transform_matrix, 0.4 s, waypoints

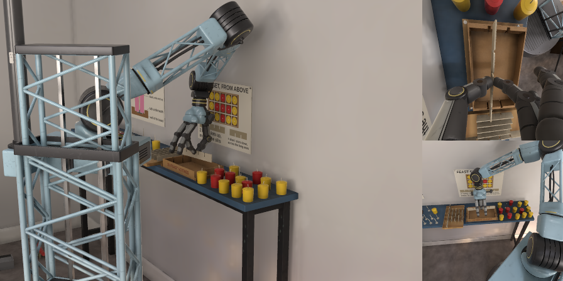R 610 -143 88, -16 3 -99, -74 66 14, 0, tips 0 -11 175, 30 94 176, 0 9 177, -30 95 176. Camera -1497 -778 609, 94 26 -22, 26 -97 0
matrix: -0.653 -0.741 -0.156 0.610 -0.753 0.657 0.031 -0.143 0.079 0.138 -0.987 0.088; gripper: 0.000; thumb: 0.000 -0.011 0.175; index: 0.030 0.094 0.176; middle: 0.000 0.009 0.177; ring: -0.030 0.095 0.176

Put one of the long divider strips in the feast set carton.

matrix: -0.649 -0.755 -0.095 0.611 -0.761 0.642 0.093 -0.149 -0.009 0.133 -0.991 0.084; thumb: 0.000 0.002 0.169; middle: 0.000 -0.014 0.165
